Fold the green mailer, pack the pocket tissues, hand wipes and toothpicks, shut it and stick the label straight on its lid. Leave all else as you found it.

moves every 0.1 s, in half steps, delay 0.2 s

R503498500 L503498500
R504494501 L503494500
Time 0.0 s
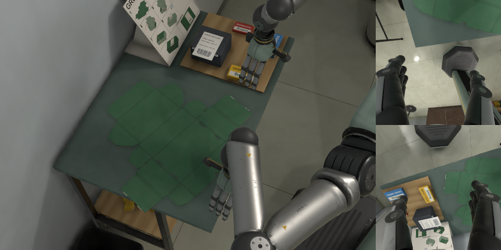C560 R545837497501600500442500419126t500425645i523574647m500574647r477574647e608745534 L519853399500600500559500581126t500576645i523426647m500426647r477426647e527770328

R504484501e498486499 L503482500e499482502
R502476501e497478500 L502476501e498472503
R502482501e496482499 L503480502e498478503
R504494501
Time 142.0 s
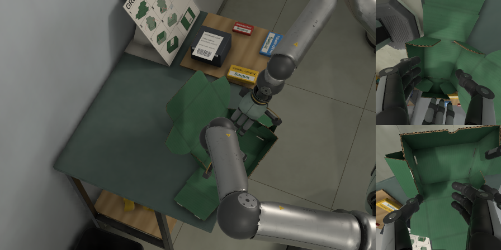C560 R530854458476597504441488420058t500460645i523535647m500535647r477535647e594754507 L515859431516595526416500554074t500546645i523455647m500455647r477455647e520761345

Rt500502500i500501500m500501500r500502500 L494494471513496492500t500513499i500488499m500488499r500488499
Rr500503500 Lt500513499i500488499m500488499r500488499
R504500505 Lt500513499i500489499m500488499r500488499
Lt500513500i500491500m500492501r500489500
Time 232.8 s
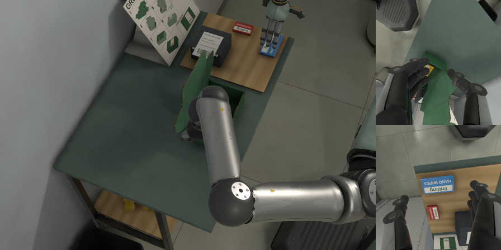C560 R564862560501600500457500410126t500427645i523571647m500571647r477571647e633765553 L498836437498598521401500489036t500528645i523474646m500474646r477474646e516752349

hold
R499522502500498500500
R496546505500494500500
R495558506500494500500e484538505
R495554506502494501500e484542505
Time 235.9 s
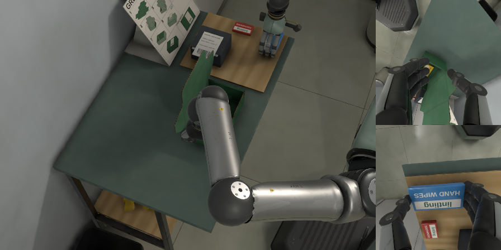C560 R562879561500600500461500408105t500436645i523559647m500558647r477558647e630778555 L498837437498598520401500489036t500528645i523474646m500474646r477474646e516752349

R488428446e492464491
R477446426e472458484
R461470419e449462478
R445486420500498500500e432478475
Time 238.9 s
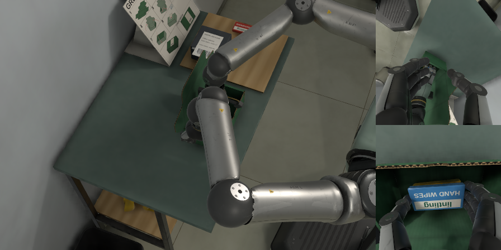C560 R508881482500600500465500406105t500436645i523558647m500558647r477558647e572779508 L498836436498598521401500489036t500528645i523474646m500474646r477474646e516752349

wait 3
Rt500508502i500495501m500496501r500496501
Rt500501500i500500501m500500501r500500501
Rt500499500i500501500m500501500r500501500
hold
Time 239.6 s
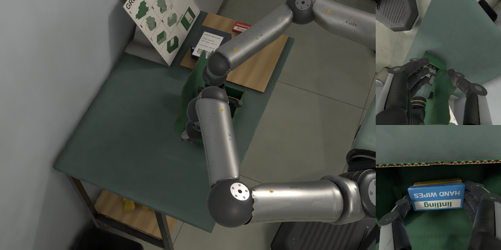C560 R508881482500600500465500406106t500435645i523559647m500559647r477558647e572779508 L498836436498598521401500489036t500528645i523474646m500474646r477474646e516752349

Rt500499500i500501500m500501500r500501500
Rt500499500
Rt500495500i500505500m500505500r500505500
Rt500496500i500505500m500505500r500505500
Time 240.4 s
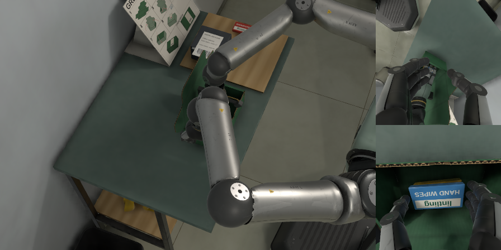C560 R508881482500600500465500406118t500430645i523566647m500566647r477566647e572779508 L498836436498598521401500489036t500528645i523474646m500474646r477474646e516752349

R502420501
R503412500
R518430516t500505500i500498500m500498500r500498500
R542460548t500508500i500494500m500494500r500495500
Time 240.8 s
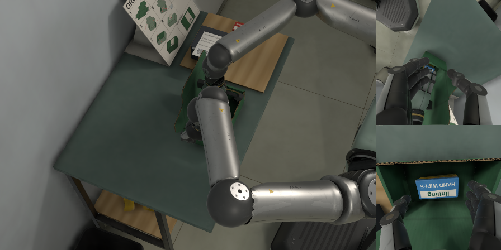C560 R508869482500600500465500406117t500431645i523567647m500566647r477567647e574773509 L498836436498598521401500489036t500528645i523474646m500474646r477474646e516752349

R559484576498502499500t500511500i500491500m500491500r500491500
R562490581t500509499i500489499m500490499r500490499e552488568
R563490579500502500500t500507499i500490499m500490499r500490499e555486563
R564488575t500505500i500490500m500490500r500490500e557486557
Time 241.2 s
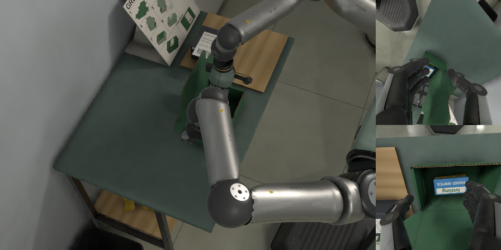C560 R517861493500600500465500406102t500440645i523560647m500559647r477560647e581766519 L498836436498598521401500489036t500528645i523474646m500474646r477474646e516752349

R560490577t500505500i500490500m500489500r500490500
R551492582t500506500i500489500m500488500r500489500
R539496588500502497500t500508500i500495500m500495500r500490500
R526500593t500509500i500495500m500496500r500495500
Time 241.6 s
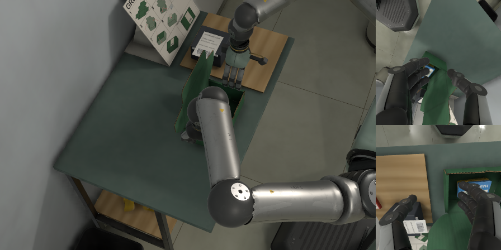C560 R529859510499600500464500407083t500446645i523548647m500547647r477548647e595763533 L498836436498598521401500489036t500528645i523474646m500474646r477474646e516752349

R517502595t500509500i500496500m500497500r500496500
R514500595502502501500t500498500i500499500m500499500r500499500e519500514
R514500595t500503500i500496500m500495500r500495500
R514500595t500499500i500498500m500498500r500499500
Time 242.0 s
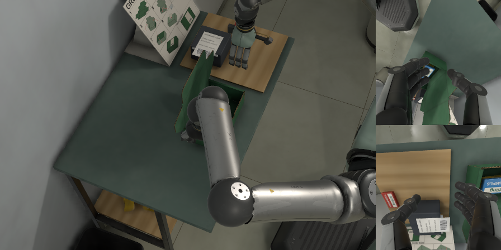C560 R533859531500600500463500407069t500455645i523541646m500541647r477541647e603764540 L498836437498598521401500489036t500528645i523474646m500474646r477474646e516752349

R516502596t500505500m500499500
R514502595t500505500
R514500595500502500500t500501500
R516500596t500505500i500497500m500497500r500497500
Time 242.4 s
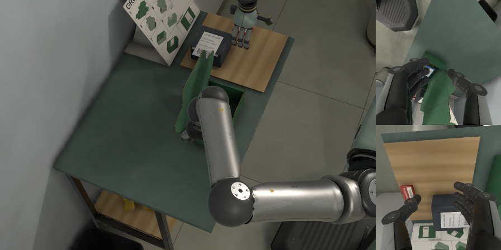C560 R536860552500600500463500407066t500455645i523539647m500539647r477539647e607765543 L498836437498598521401500489036t500528645i523474646m500474646r477474646e516752349

R516500593t500501500i500499500m500501500r500501500
R514500595503500500500t500503500i500499500m500499500r500499500
R509500572t500501500i500501500m500501500r500501500
R507498535r500501500
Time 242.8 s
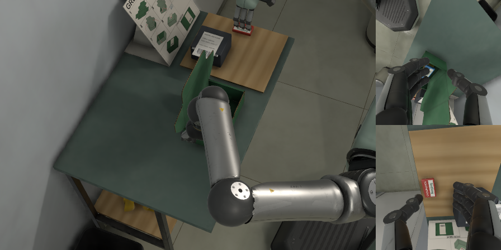C560 R538860574500600499462499408062t500458645i523538647m500538647r477538647e605768543 L498836437498598521401500489036t500528645i523474646m500474646r477474646e516752349

hold
hold
hold
hold
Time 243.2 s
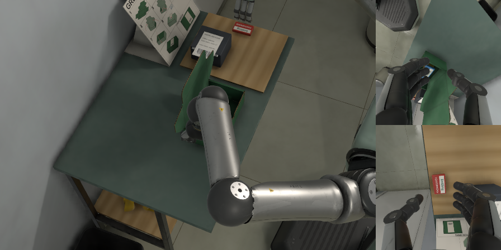C560 R539860581500600500462500408062t500459645i523539647m500539647r477539647e602771541 L498836437498598521401500489036t500528645i523474646m500474646r477474646e516752349

hold
R502502494
hold
hold
hold
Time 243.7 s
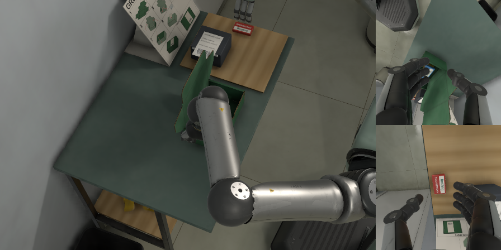C560 R539861581500600500462500408062t500459645i523539647m500539647r477539647e602771541 L498836437498598521401500489036t500528645i523474646m500474646r477474646e516752349

R498526499
R493554500500498500500
R490568500500494500500
R489564502
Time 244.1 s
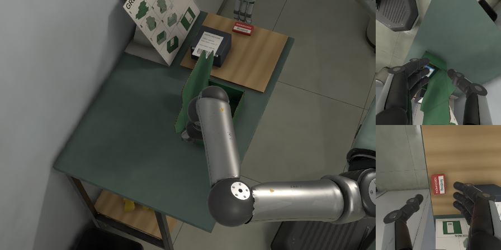C560 R539863580500600500462500408062t500459645i523539647m500539647r477539647e601772541 L498836436498598521401500489036t500528645i523474646m500474646r477474646e516752349

R497556500e478556486
R501546498e483550490
R504542498
R502540497
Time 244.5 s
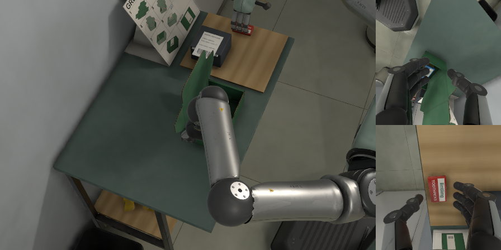C560 R536877581500600500464500407062t500459645i523539647m500539647r477539647e596783539 L498837437498598521401500489036t500528645i523474646m500474646r477474646e516752349

R502524497
hold
Rm500501500
R504502498t500502500i500498500m500498500r500498500
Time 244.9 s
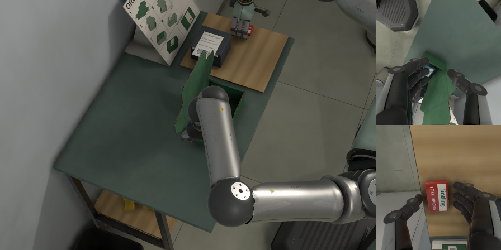C560 R536885581500600500464500407062t500459645i523539646m500539646r477539646e595789538 L498836436498598521401500489036t500528645i523474646m500474646r477474646e516752349

Rt500505500i500495500m500495500r500495500
Rt500509500i500491500m500491500r500491500
Rt500511500i500488500m500488500r500488500
Rt500512500i500488500m500488500r500488500
Rt500512500i500488500m500488500r500488500
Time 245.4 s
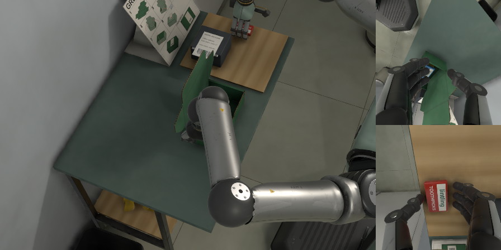C560 R536885581500600499464499407056t500462645i523536646m500536647r477537647e595789538 L498836436498598521401500489036t500528645i523474646m500474646r477474646e516752349

Rt500505500i500495500m500497500r500497500
Rt500506498i500498499m500497499r500498499
Rt500512496i500496498m500494498r500495498
Rt500515495i500493498m500491498r500492498
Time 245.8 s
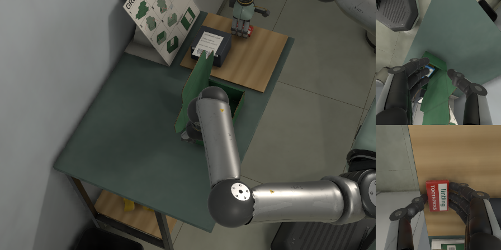C560 R536885580500600499464499407042t500470646i523529647m500529647r477528647e595789538 L498836436498598521401500489036t500528645i523474646m500474646r477474646e516752349

Ri500492498
Rt500515496i500490498m500489498r500490498
Rt500514496
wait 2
R506460499
R504420498
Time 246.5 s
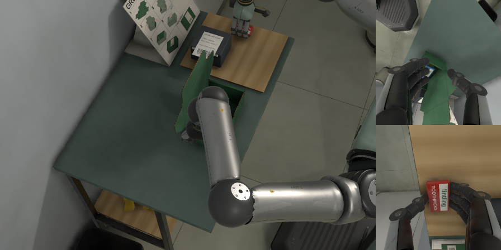C560 R536885581500600499464499407040t500472645i523530646m500529647r477529647e595789538 L498836436498598521401500489036t500528645i523474646m500474646r477474646e516752349

R501404486
R498414466
R490430443
R487448423
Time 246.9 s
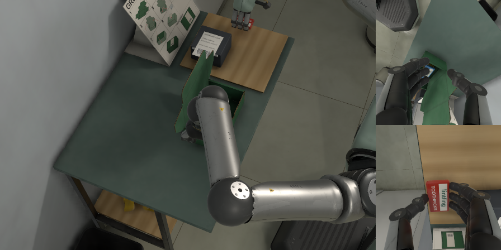C560 R536872580500600500464500407039t500472645i523529646m500529647r477528647e598780540 L498836437498598521401500489036t500528645i523474646m500474646r477474646e516752349

R486468408
R489488397
R490496393e499480494
R491496394e492470487
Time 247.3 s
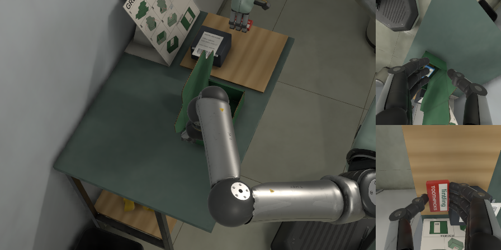C560 R533860565500600501464501407039t500472645i523529646m500529647r477528647e603771542 L498836436498598521401500489036t500528645i523474646m500474646r477474646e516752349

R490494393
R490496396
R490496393497498500500e474488478
R490496396e471478471
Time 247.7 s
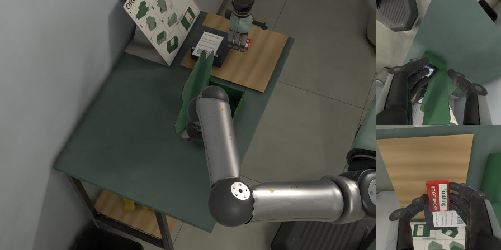C560 R531859542500600501464501407039t500472645i523529646m500529647r477528647e603766540 L498836436498598521401500489036t500528645i523474646m500474646r477474646e516752349

R491494394
R487498396500500500500
R467502403
R449506415
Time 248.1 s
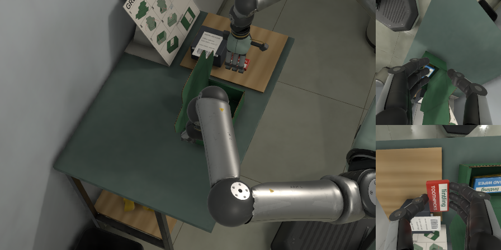C560 R529859519500600500465500406039t500472645i523529646m500529647r477528647e598763536 L498836436498598521401500489036t500528645i523474646m500474646r477474646e516752349

R439506418
R437508417
R441514419e438520422
R449526425e445522422
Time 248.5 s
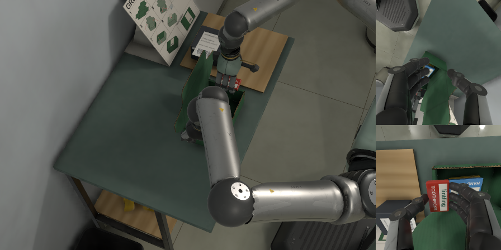C560 R519860499500600500465501406039t500472645i523529646m500529647r477528647e585765524 L498836436498598521401500489036t500528645i523474646m500474646r477474646e516752349

R468554449
R486576472
R499568492
R503542500
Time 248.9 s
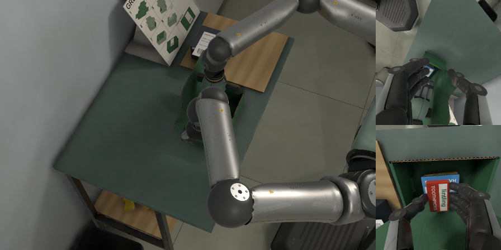C560 R508867483501600500465501406039t500472645i523529646m500529647r477528647e574771509 L498836436498598521401500489036t500528645i523474646m500474646r477474646e516752349

R504516501
hold
R503498500
hold
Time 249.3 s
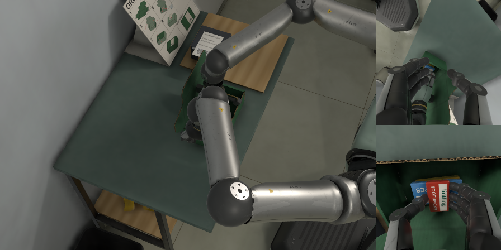C560 R507878482500600500465500406039t500472645i523529646m500529647r477528647e572777507 L498836437498598521401500489036t500528645i523474646m500474646r477474646e516752349

Rt500511497i500494499m500492498r500493498
Rt500504500i500498500m500497500r500498500
Rt500499500i500501500m500501500r500501500
hold
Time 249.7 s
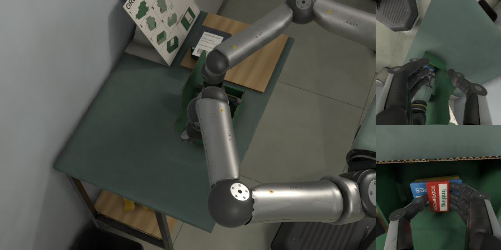C560 R507878482500600500465500406040t500471645i523529646m500529647r477528647e572778507 L498836436498598521401500489036t500528645i523474646m500474646r477474646e516752349

Ri500501500m500501500r500501500
Rt500500499i500501500m500501500r500501500
Rt500498500i500503500m500503500r500503500
Rt500495500i500505500m500505500r500504500
Rt500494500i500504500m500506500
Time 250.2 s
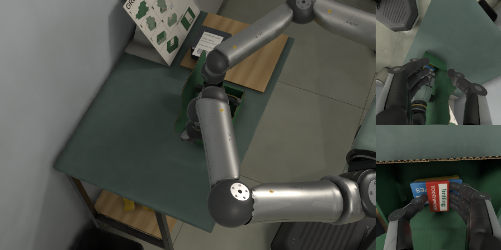C560 R507878482500600500465500406044t500469645i523531647m500530647r477530647e572778508 L498836436498598521401500489036t500528645i523474646m500474646r477474646e516752349

Rt500496500i500502500m500503500
R504494501t500498500i500499500m500501500
R504470501i500499500m500499500
R503442500
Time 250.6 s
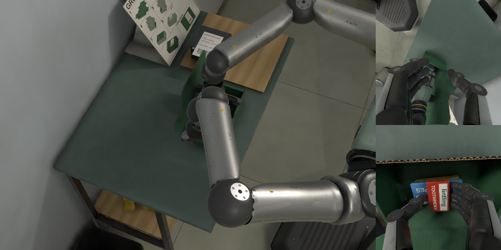C560 R507878482500600500465500406053t500465645i523535647m500535647r477533647e572777508 L498836436498598521401500489036t500528645i523474646m500474646r477474646e516752349

R503428500
R510430503500498500500t500502500i500498500m500498500r500498500
R539434514501486506500t500505500i500495500m500495500r500495500
R571440528501472508500m500495500e561442572
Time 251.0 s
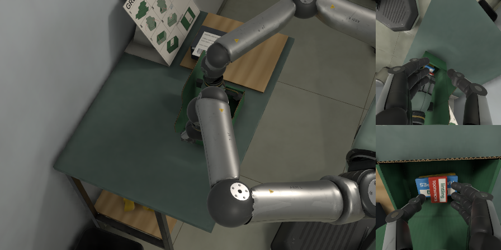C560 R507868482500600500465500406053t500464645i523534647m500535647r477534647e573772508 L498836436498598521401500489036t500528645i523474646m500474646r477474646e516752349

R588444535503466510500t500505500i500495500m500495500r500495500e577446581
R587444534503464510500t500505500i500495500m500495500r500496500e578456573
R559454534500464507500t500504499i500498499m500497499r500497499e564468552
R532462538498462503500t500501500i500499500m500498500r500498500
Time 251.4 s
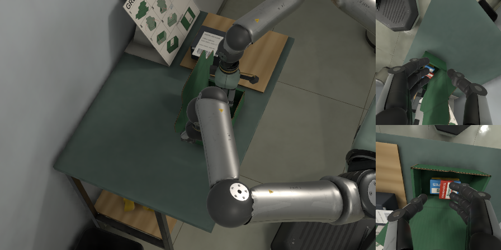C560 R520855487494600501482500402044t500468645i523530647m500530647r477529647e586760522 L498836436498598521401500489036t500528645i523474646m500474646r477474646e516752349

R513470539499462502500t500503500i500499500m500498500r500498500
R511470543500462500500t500507499i500496500m500496500r500496500
R512468544500462503500t500501500i500499500m500499500r500499500
R512468541500464503500r500501500 L500496503500502500500
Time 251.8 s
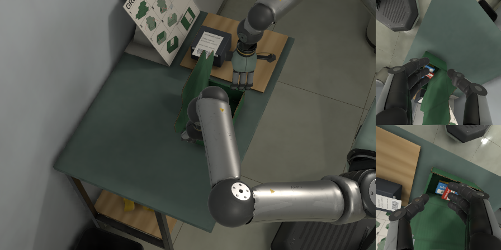C560 R528846495489599498510500400038t500471645i523527646m500527647r477526647e598754532 L498836436498598521401500489036t500528645i523474646m500474646r477474646e516752349

R514468542499464502500 L483492523497514500500
R512468541499464502500 L465488541496528499500
R510470544500464503500 L455486551496534499500e498482580
R506472542500462503500 L452486554496536499500e502482588
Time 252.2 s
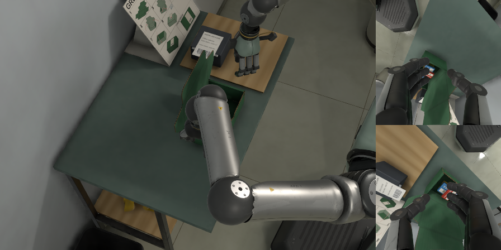C560 R530839504489599495537500407035t500473645i523526646m500525647r477525647e606751536 L496836438499598520400500494036t500528645i523474646m500474646r477474646e515751352

R485480531499464502500 L455484551496536499500e506486594
R461488523498466499500 L456484550496534499500
R447494518500466497500 L453486550494534501500
R445494517500464500500 L454488546496532502500
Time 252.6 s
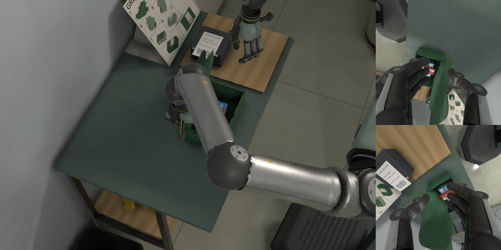C560 R529834513489599491561500421035t500473645i523526646m500526647r477526647e610748537 L486833450505599516402502521036t500528645i523474646m500474646r477474646e515748370

R447494518500466500500 L474490528499520502500
R449494519500466500500
R449492515500466500500
R452494514500468500500
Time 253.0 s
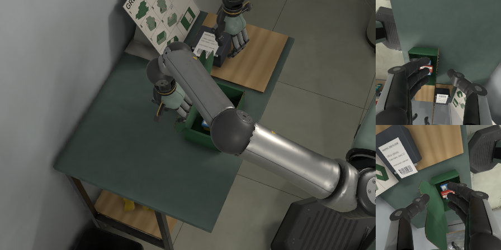C560 R517833518493599488580498440035t500473645i523526646m500526647r477526647e599748528 L477831459508599511409503541036t500528645i523474646m500474646r477474646e519747389

R470496507500480500500
L502500501500500500500
R503498502502500501500
hold
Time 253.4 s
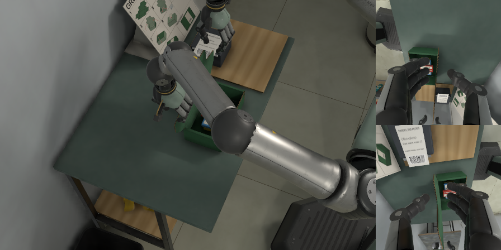C560 R507832520497599486591497458035t500473645i523526646m500526647r477526647e587750517 L477831459508599512409502541036t500528645i523474646m500474646r477474646e519747389

hold
hold
R501522498500498500500 L501520496500502500500
R501542498500496500500 L502542497
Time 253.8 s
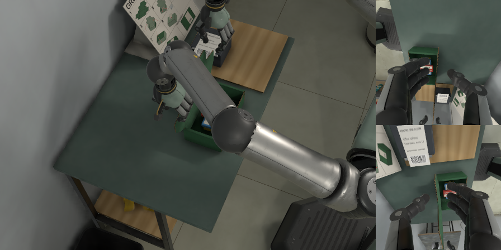C560 R508832521496599486591498458035t500473645i523526646m500526647r477526647e587750517 L478831459508599512409502541036t500528645i523474646m500474646r477474646e519747389

R500552500502496501500 L503552500502502501500
R499550502 L503550500502504501500e481540499
R500548500500496503500 L504548498
R501542498 L504544498500502503500
